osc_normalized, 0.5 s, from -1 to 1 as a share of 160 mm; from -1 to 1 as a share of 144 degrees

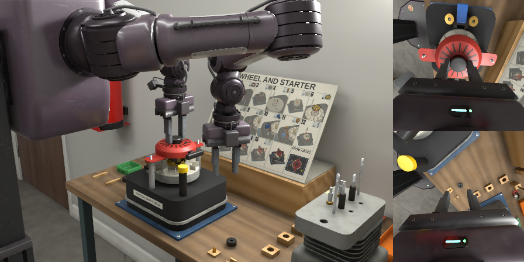R 396 -214 196, 0 0 -100, 86 -51 0, 40. L 418 -4 229, 0 0 -100, 100 -1 0, 39. Base. Camera -332 -818 598, 68 66 -30, 70 -72 0

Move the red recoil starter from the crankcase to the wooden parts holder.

[0.006, 0.083, 0.048, 0.000, 0.000, 0.000, 0.27, 0.114, 0.178, 0.337, 0.000, 0.000, 0.000, 0.45, 0.000, 0.000, 0.000]
